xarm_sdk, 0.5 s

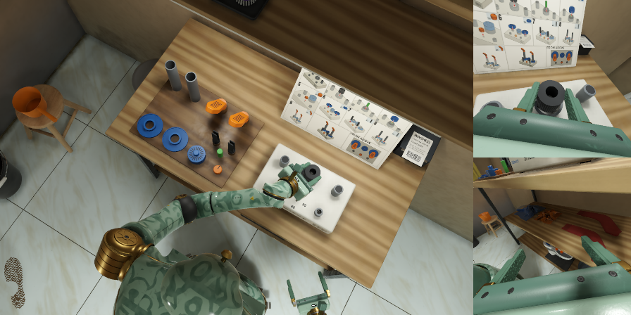R 287 -258 702, 68 63 -37, 70 -71 5, 110. L 590 -85 941, 78 -34 -52, -40 -92 0, 49. Base. Camera 144 -47 2266, 26 15 -95, 51 -86 0
right.set_servo_cartesian([286.9, -258.2, 701.7, 172.5, -67.8, 51.3])
right.set_gripper_position(850)
left.set_servo_cartesian([589.9, -85.0, 940.8, 179.7, -58.6, -23.4])
left.set_gripper_position(376)
base.move(0.0, 0.0, 0.0)

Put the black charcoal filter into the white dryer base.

right.set_servo_cartesian([286.8, -258.1, 701.8, 172.4, -67.8, 51.4])
left.set_servo_cartesian([587.3, -86.1, 929.5, 178.8, -59.6, -22.6])
left.set_gripper_position(300)
base.move(0.0, -0.1, 0.0)
